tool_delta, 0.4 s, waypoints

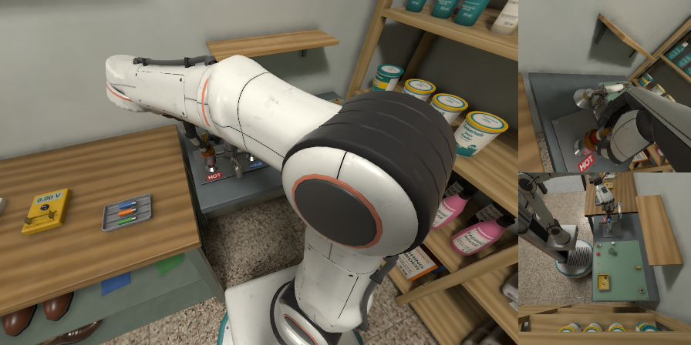R -157 431 511, 4 100 5, 58 -6 81, 27, tips 15 39 177, 33 87 177, 9 88 178, -14 57 94, -30 56 84. Base. Head -17 49. Camera 1416, 0 75 66, 100 0 0

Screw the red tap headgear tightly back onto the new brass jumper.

R509483499499500500495t507507500i500502500m500500500l500500500 B500500499
